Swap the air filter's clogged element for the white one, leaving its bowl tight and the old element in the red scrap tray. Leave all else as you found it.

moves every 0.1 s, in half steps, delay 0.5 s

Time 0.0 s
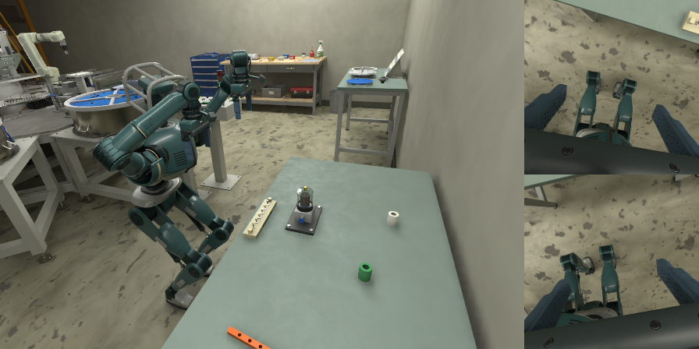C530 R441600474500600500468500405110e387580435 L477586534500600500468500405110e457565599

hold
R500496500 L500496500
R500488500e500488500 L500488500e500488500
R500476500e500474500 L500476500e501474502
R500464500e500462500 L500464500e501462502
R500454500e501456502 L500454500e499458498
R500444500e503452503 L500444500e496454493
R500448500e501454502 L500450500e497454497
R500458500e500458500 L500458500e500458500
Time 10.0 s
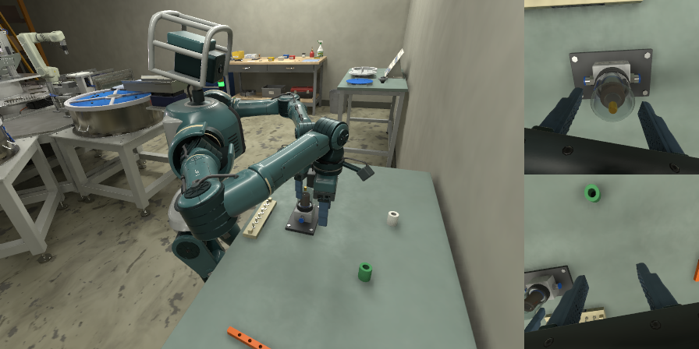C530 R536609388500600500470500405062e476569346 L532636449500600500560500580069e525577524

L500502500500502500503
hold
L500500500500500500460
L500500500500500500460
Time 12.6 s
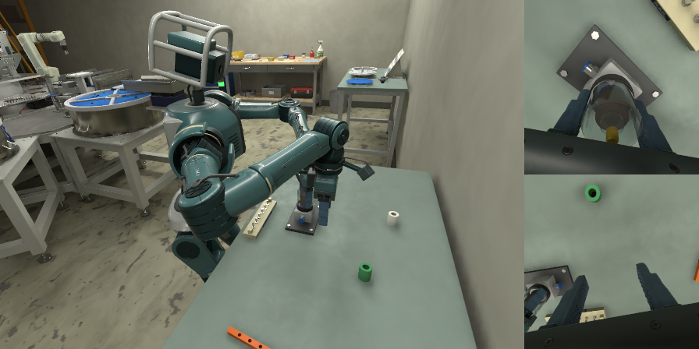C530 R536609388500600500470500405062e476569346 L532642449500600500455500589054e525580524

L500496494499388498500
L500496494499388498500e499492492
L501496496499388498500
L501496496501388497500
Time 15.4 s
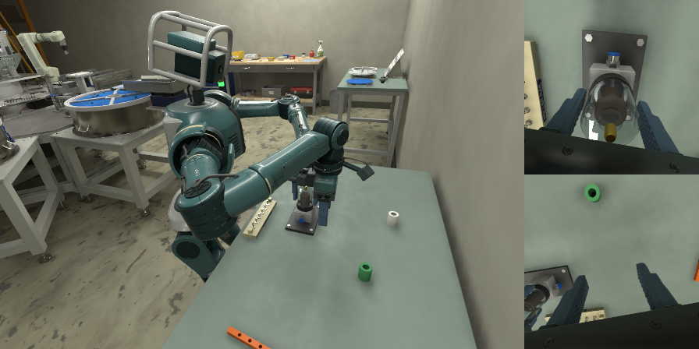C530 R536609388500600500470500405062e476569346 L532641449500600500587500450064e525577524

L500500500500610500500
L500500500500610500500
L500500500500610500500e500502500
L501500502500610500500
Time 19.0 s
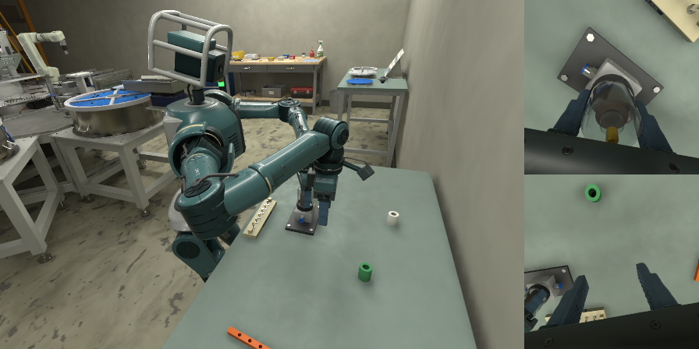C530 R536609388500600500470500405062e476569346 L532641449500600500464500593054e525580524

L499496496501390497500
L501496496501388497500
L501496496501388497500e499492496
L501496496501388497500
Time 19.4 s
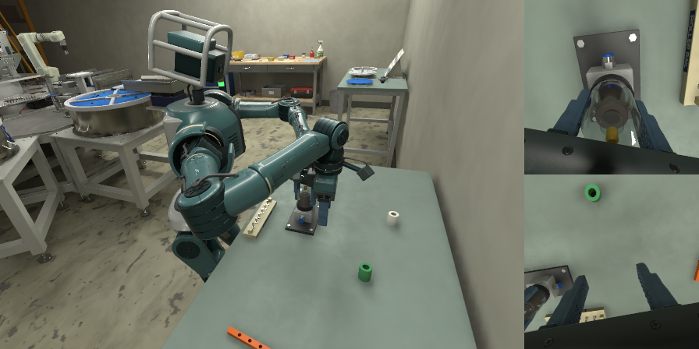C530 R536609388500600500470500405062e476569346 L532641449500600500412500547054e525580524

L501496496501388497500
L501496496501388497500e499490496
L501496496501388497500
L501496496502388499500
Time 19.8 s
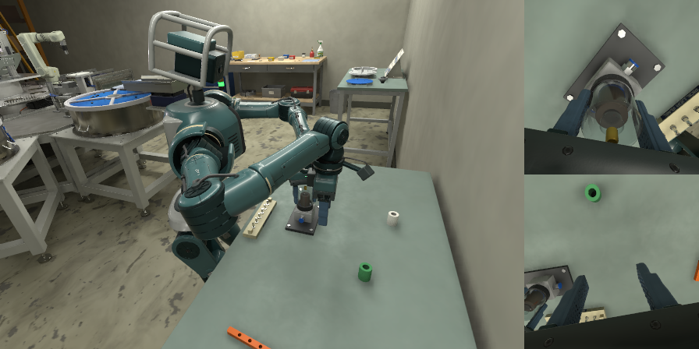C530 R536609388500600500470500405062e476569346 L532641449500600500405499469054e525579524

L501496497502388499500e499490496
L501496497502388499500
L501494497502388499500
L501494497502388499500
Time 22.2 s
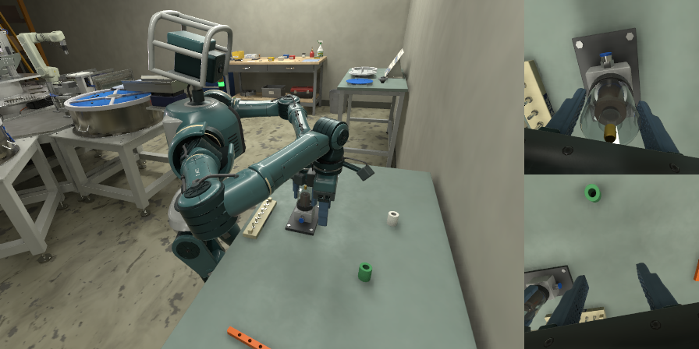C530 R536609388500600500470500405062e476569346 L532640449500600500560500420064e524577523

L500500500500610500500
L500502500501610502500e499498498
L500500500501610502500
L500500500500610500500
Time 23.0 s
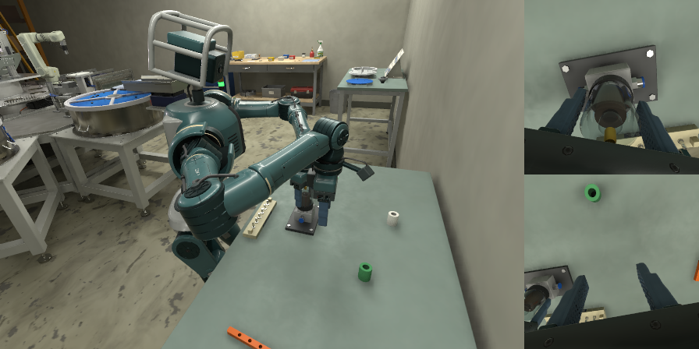C530 R536609388500600500470500405062e476569346 L532640449500600500412499453064e525578524

L500500500500608500500
L500502500500610500500e499502498
L500500500500612500500
L500500500500610500500
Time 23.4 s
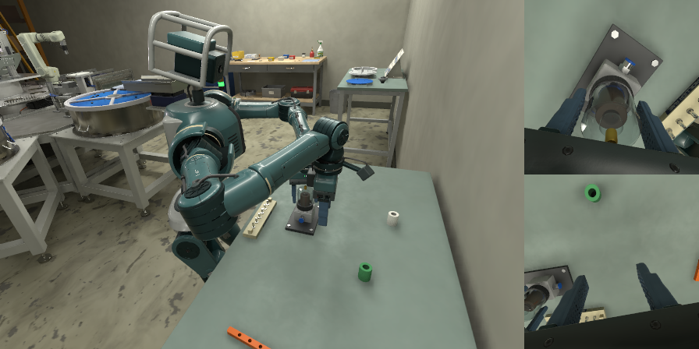C530 R536609388500600500470500405062e476569346 L532641449500600500402500521064e525579524

L500500500500610500500e500500500
L500500500500610500500
L500500500500610500500
L500502500501598502500e501500497
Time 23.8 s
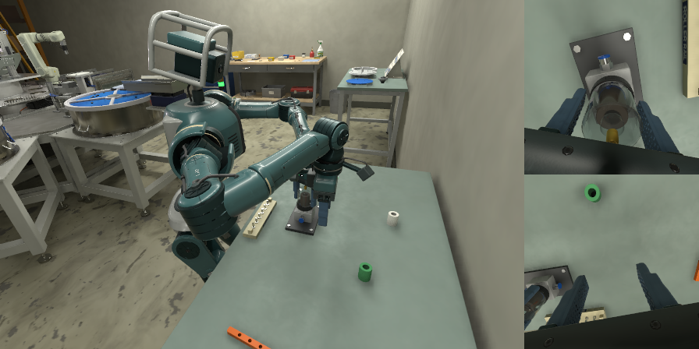C530 R536609388500600500470500405062e476570346 L532641449500600500457500590064e525580524

L500502500501576502500
L500500500500548500460
L500500500500520500460
L502498499500504500460
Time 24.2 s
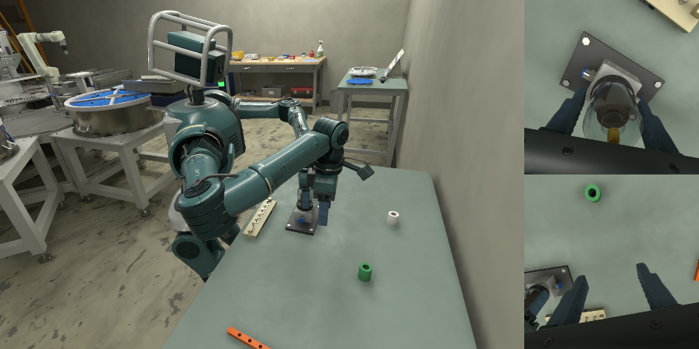C530 R536609388500600500470500405062e476569346 L532641449500600500526500597064e525580524

L499500498500500500460
L499498498500500500490
L499498498500500500490
L499498498499488498490
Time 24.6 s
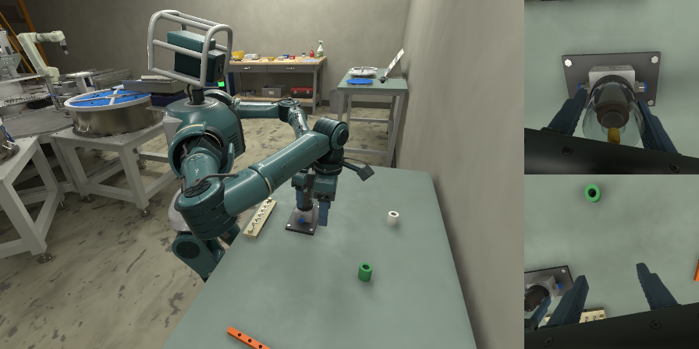C530 R536609388500600500470500405062e476569346 L532641449500600500560500580054e525580524

L499498498499466498500
L499498498499438498500
L499498498499412498500e502494499
L499498498499396498500
L499498498499390498500
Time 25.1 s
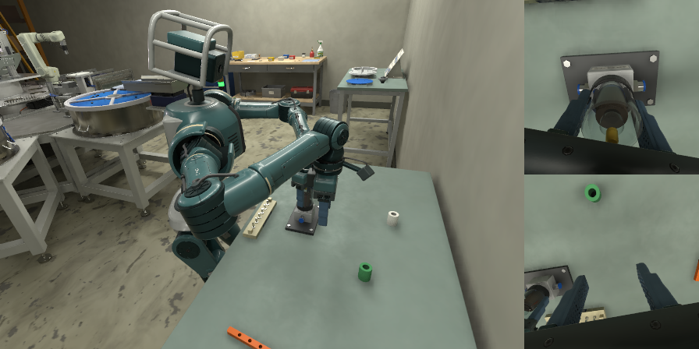C530 R536609388500600500470500405062e476569346 L532641449500600500558500581053e525580524

Re501500502 L499498498501388497500e499494498
L499498496501388497500
L499496496501390497500
L499496496501390497500e499494498
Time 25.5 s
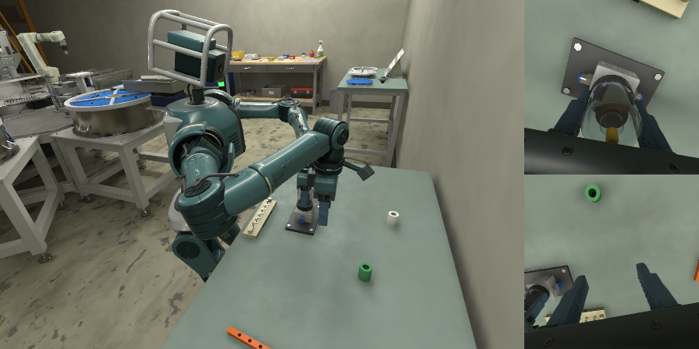C530 R536609388500600500470500405062e476569346 L532641449499600500504500600053e525580524

Re502504499 L499496496501388497500
L499496496501388497500
L501496496501390497500e499492496
L501496496502390499500
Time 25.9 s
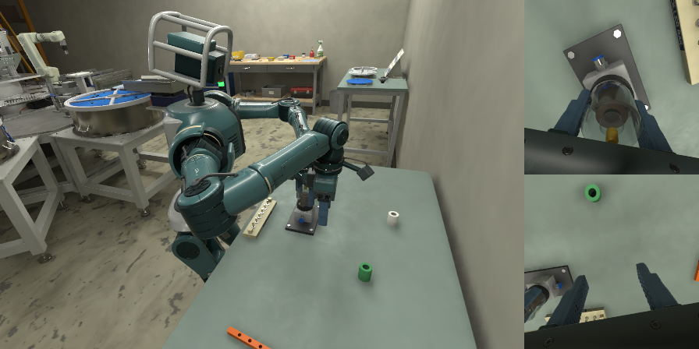C530 R536609388500600500470500405062e476569346 L532641449499600500430500572053e525580524

L501496496502388499500
L501496496501388497500e499488496
L501496496501388497500
L501496496502390499500
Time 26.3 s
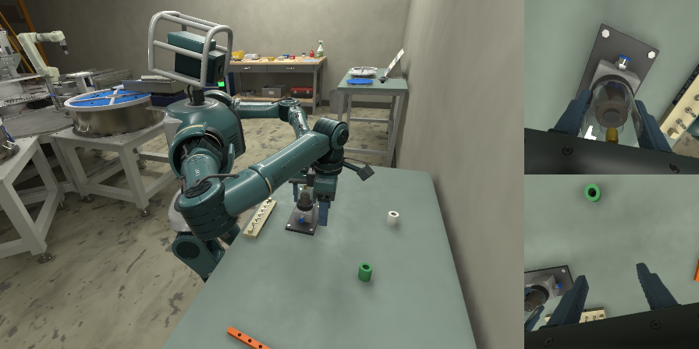C530 R536609388500600500470500405062e476570346 L532641449500600500400500499053e525579524

L501494497502390499500
L501494497502390499500e499488496
L501494497502388499500
L501494497502388499500
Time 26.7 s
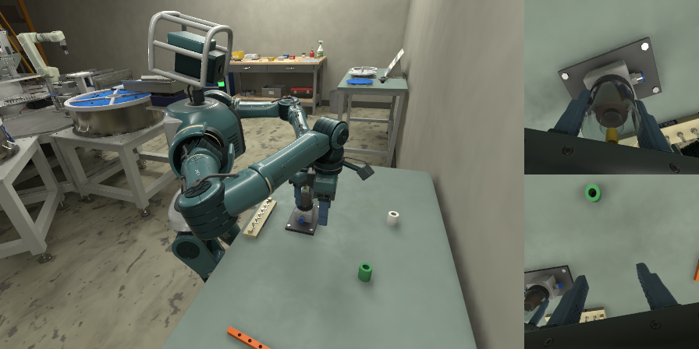C530 R536609388500600500470500405062e476569346 L532641449500600499432499427053e525578524

L501494497502388499500
L501494497502388499500e499490496
L501494497502400499500
L501494497502424499500
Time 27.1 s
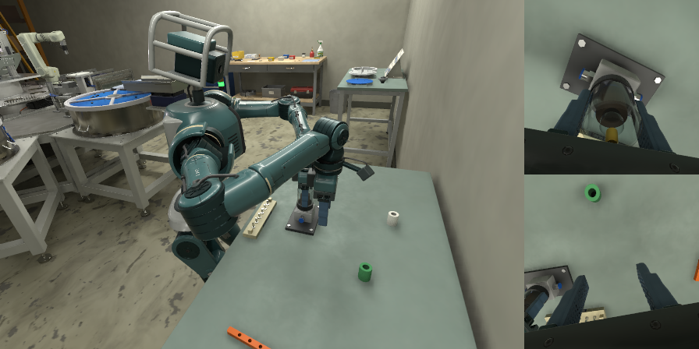C530 R536609388500600500470500405062e476570346 L532640449500600499506499400053e525577524

L501494497502452499500
L499494498502478499500
hold
hold
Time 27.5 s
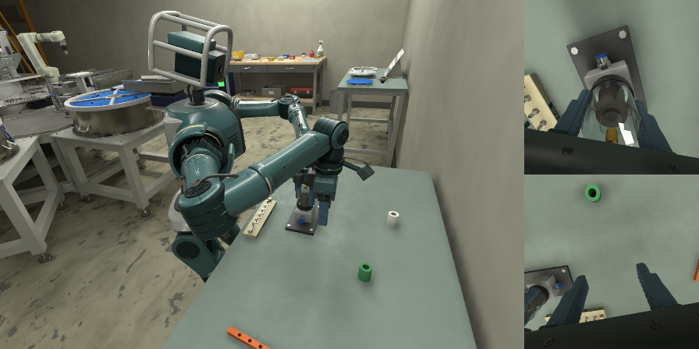C530 R536609388500600500470500405062e476569346 L532640449500600499579500439053e525576524

L499494498502500499514
L499494498502500499511
hold
hold
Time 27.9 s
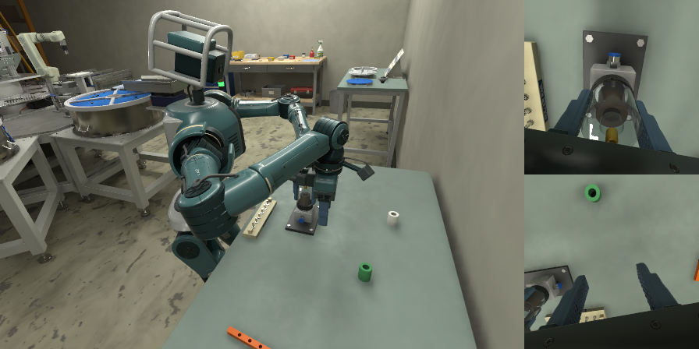C530 R536609388500600500470500405062e476569346 L532640449500600499587500451053e525576524

L503500501500502500500
L501500502500522500500
L500500500500546500500e499494498
L500502500501574502500
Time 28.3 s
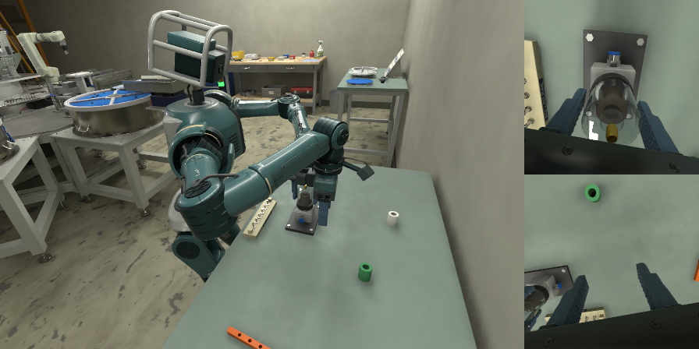C530 R536609388500600500470500405062e476569346 L532640449500600500587500451064e525576524

L500500500501596502500
L500500500500608500500
L500500500500610500500e500500500
L500502500500610500500
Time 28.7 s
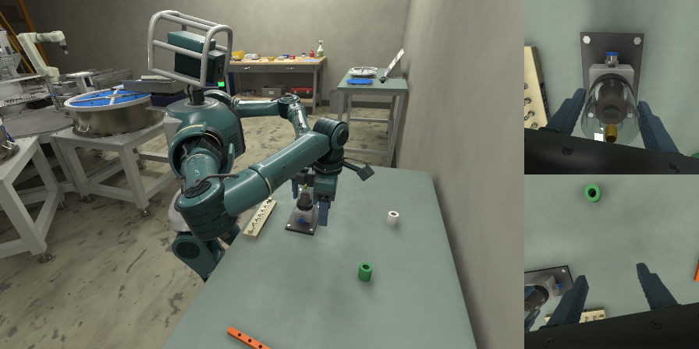C530 R536609388500600500470500405062e476570346 L532640449500600500578500437064e524576524

L500500500500610500500
L500500500500610500500
L500500500500610500500e500502500
L500502500501610502500
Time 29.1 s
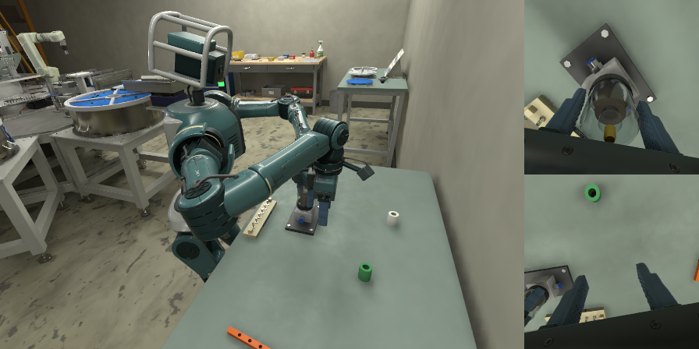C530 R536609388500600500470500405062e476570346 L532640449500600500514500401064e525577524

L500500500500610500500
L500500500500610500500e500500500
L500500500500610500500
L500502500500610500500
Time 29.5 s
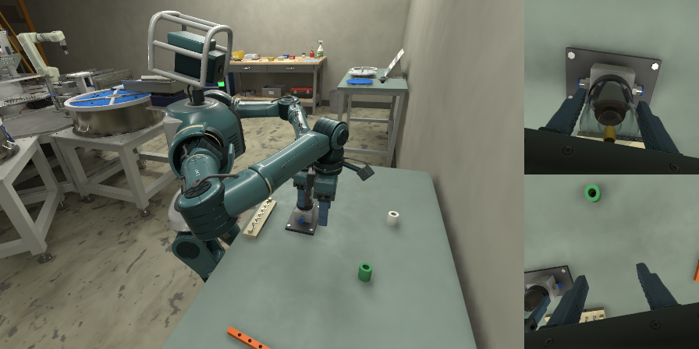C530 R536609388500600500470500405062e476570346 L532640449500600500438500422064e525578524

L500502500500610500500
L500500500500610500500e500500500
L500500500500610500500
L500500500502610499500
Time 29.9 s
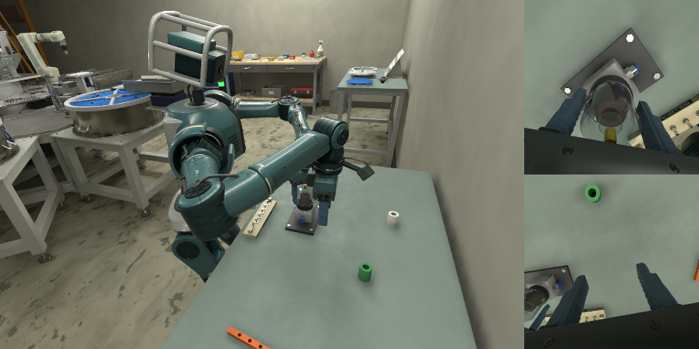C530 R536609388500600500470500405062e476569346 L532640449500600500400500491064e525578524

L500500500500610500500e499498498
L500500500500610500500
L501500502500610500500
L500500500501610502500
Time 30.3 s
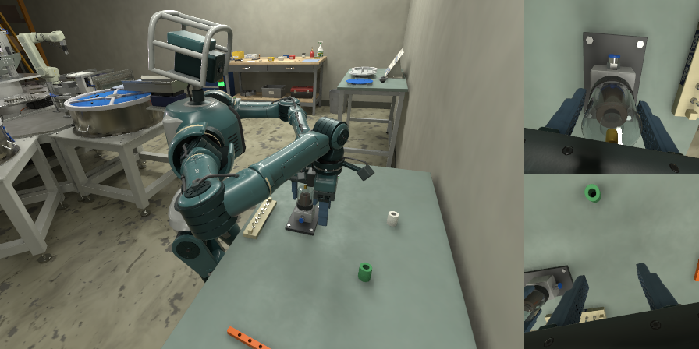C530 R536609388500600500470500405062e476569346 L532640449500600499425500566064e525579524

L502502499501606502500e499500496
L500502500500586500500
L500500500500562500460
L500498500500534500460
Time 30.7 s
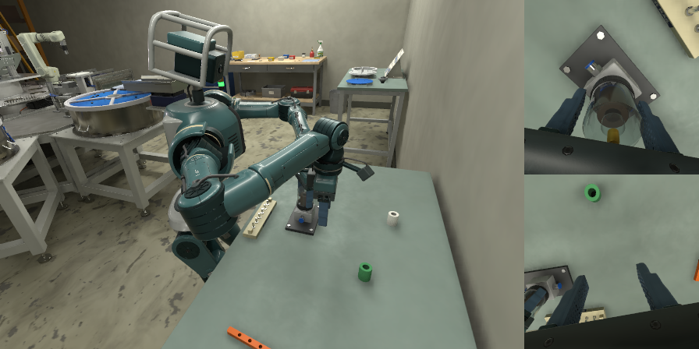C530 R536609388500600500470500405062e476569346 L532640449500600500506500600064e525579524

L500500500500512500460
L499500498500502500460
L499500498500496500490
L499500498500476500490
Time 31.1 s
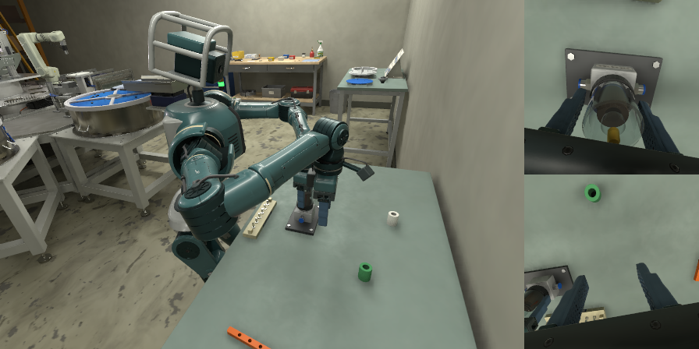C530 R536609388500600500470500405062e476570346 L532640449500600500559500581059e525580524

L499500498500454500490
L499500498499426498500e500496500
L499500498499402498500
L499500498499390498500
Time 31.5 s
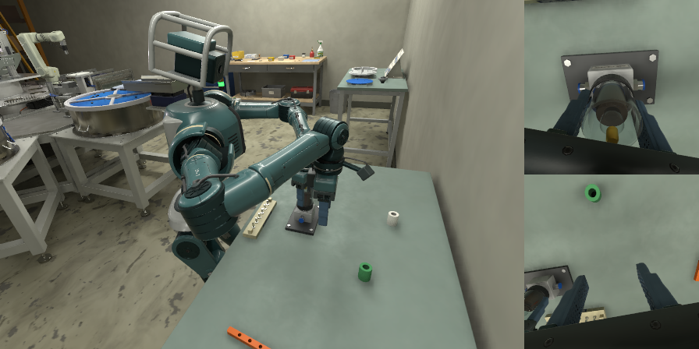C530 R536609388500600500470500405062e476570346 L532640449500600500559500581054e525580524

Re500502500 L499500496499388498500e499494498
L499498496499388498500
L499498496501388497500
L499498496501388497500
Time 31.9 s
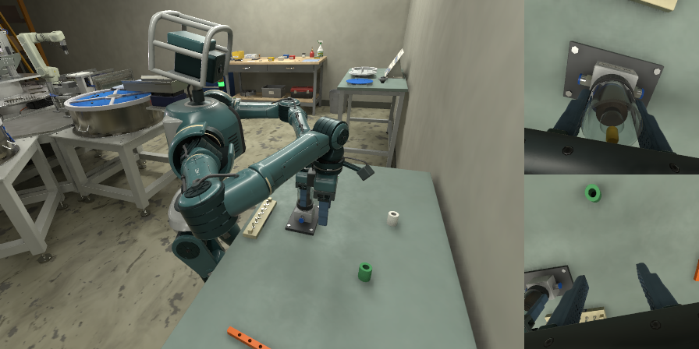C530 R536609388500600500470500405062e476569346 L532640449500600500514500599054e525580524

L499498496501390497500e499490496
L499498496501390497500
L499498496501388497500
L501498496501388497500
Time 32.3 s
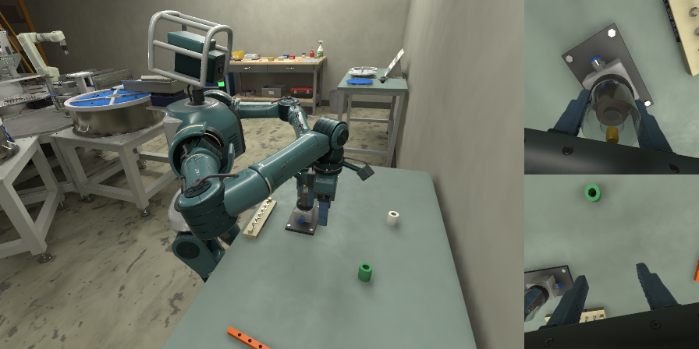C530 R536609388500600500470500405062e476569346 L532640449499600500438500578054e525579524

L501498496501388497500e499490496
L501498496501388497500
L501498496501388497500
L501496496501388497500
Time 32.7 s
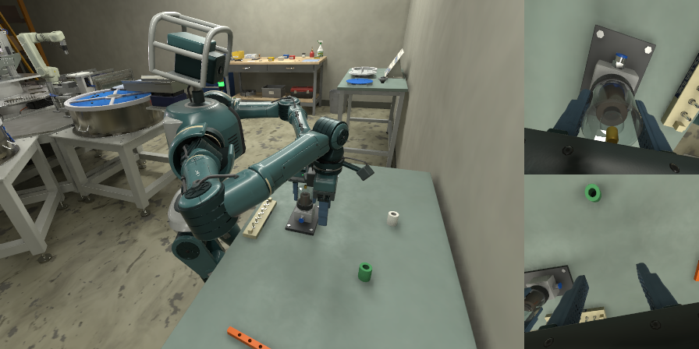C530 R536609388500600500470500405062e476570346 L532640449500600500400500509054e525579524

L501496496501388497500e499490496
L501496496502388499500
L503496497502390499500
L503496497502388499500e499492496
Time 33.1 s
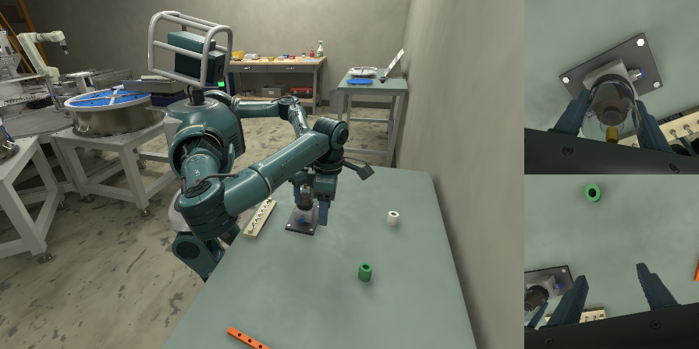C530 R536609388500600500470500405062e476570346 L532640449500600500425499434054e525578524

L501496497502388499500
L501496497502388499500
L501496497502392499500e498486494
L502496499502410499500
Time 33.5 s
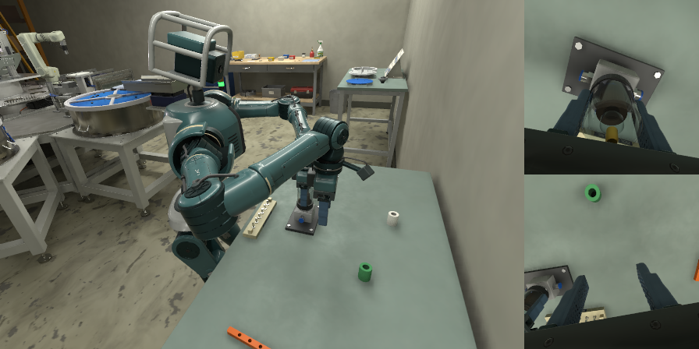C530 R536609388500600500470500405062e476569346 L532640449500600499496499400054e525578524

L502498499500438500500
L500498500500466500500
hold
hold
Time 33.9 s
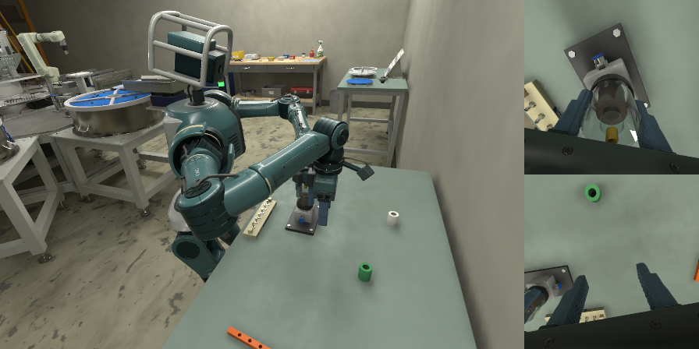C530 R536609388500600500470500405062e476570346 L532639449500600500569500428054e524576524

L500500500
hold
L500492500
L500482500
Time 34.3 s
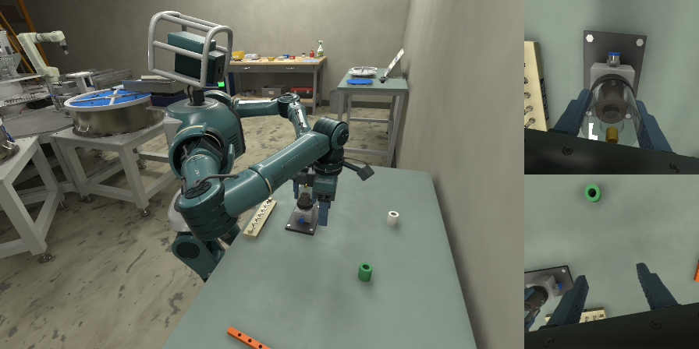C530 R536609388500600500470500405062e476570346 L532639449500600500587500452054e524575523

L500464500
L500448500
L501436502
R501500502 L500430506
R499502511499500498500 L500440532500496500500
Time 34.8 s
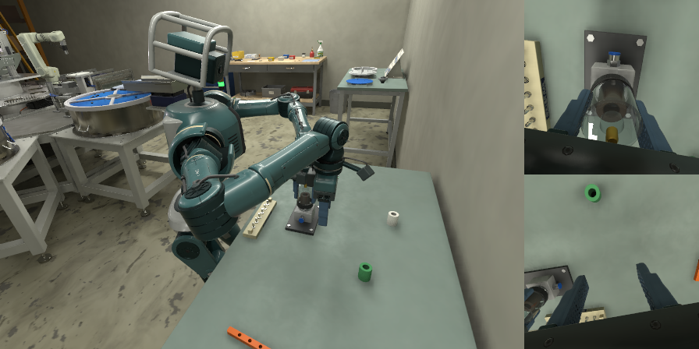C530 R536609388500600500470500405062e476570346 L532637449500600500587500451054e524574523

R498504526 L501458563500492500500e501472561
R495508550497502497500 L501480588500490500500e501482586
R494514573496502495500 L500494599500490500500e496492598
R494518590498504492500 L500500603500488500500
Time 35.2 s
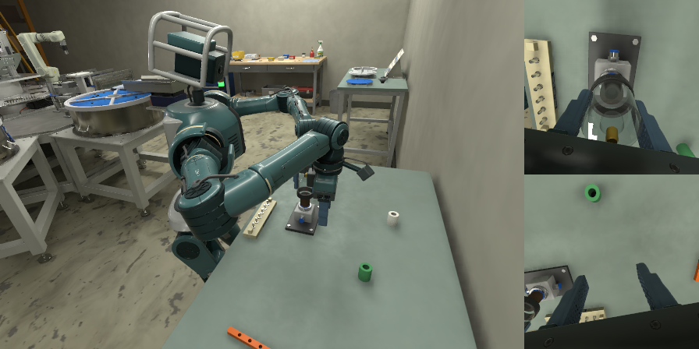C530 R536609388500600500470500405062e476570346 L532625449500600500587500451054e524568524

R492518597499504490500 L500500603501488502500
R490518600499504490500 L500500603503488501500
R491518602498502492500e566452548 L500500603503488501500
R493518603498502492500e572448559 L500500603500488500500
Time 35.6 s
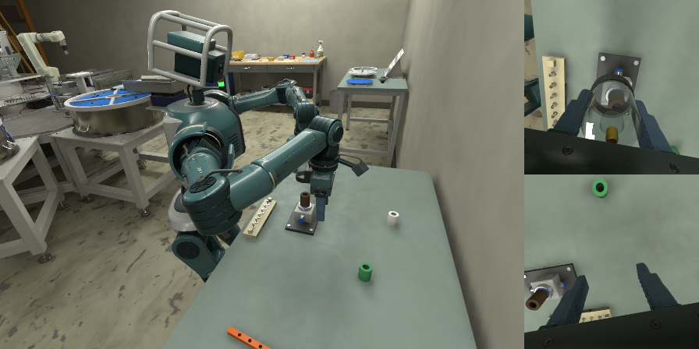C530 R535611398502600499469499405062e480566348 L532619466500600499590499457054e523564541

R492518604498504492500e574454566 L500500603500490500500
R492520604499504492500e574460579 L499502595501490502500
R492520599499504490500e570464587 L499502582503490501500
R494530584499502492500e562478581 L500500559
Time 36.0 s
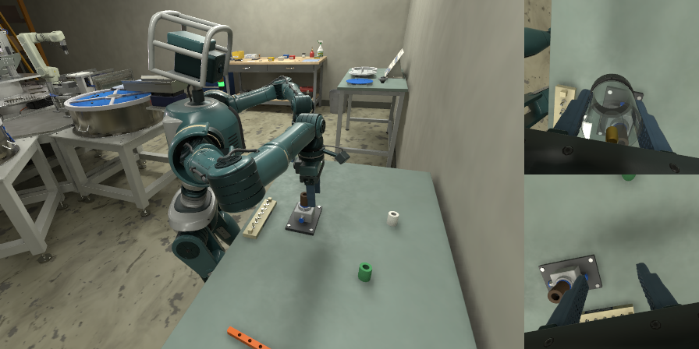C530 R533615419509600496467499406062e493558355 L532619488500600500594500465054e519565562

R495538563499502496500e549490568 L499498536500496500500
R498536532499500498500e531506538 L501500516
R499526511e515510514 L501500504
R501514502502500499500
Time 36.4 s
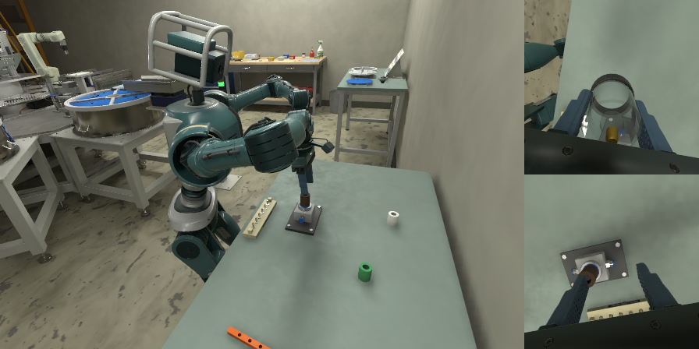C530 R532619441515599493464499407062e508549372 L532619508500600500596500473054e509567580

hold
R500500500
hold
hold
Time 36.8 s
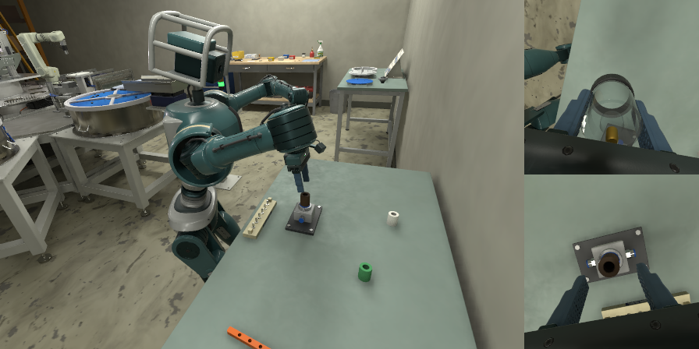C530 R531626449517598492463499407062e516548382 L532619513500600500597500474054e506567584

R502508499
R504518501500500500497
R507534502500500500507
R509546501500500500490
R508550499500500500493
R508546499500500500492
